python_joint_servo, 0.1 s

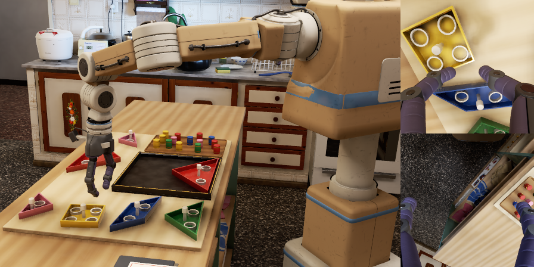R joints 125 1 -106 77 -84 37 73, 400 -89 1172, 0 0 -100, 0 100 0, 126, tips 0 -74 146, 0 74 147. L joints 98 94 -117 82 -69 2 -151, 214 650 923, 3 1 -100, 66 -75 1, 29, tips 0 23 145, 0 -23 146. Torso joints 593. Base. Camera -867 960 1430, 83 -45 -31, -47 -88 3
right.servo_j([2.177, 0.021, -1.842, 1.352, -1.466, 0.638, 1.282])
right.gripper.move(0.126)
right.move_thumb(0.000, -0.074, 0.146)
right.move_index(0.000, 0.074, 0.147)
left.servo_j([1.712, 1.646, -2.037, 1.428, -1.211, 0.031, -2.634])
left.gripper.move(0.029)
left.move_thumb(0.000, 0.023, 0.145)
left.move_index(0.000, -0.023, 0.146)
torso.move(0.593)
base.move(0.000, 0.000, 0.000)

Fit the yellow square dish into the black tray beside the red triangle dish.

right.servo_j([2.177, 0.022, -1.842, 1.354, -1.466, 0.639, 1.282])
left.servo_j([1.650, 1.568, -2.060, 1.149, -1.177, 0.167, -2.783])
left.move_thumb(0.000, 0.024, 0.146)
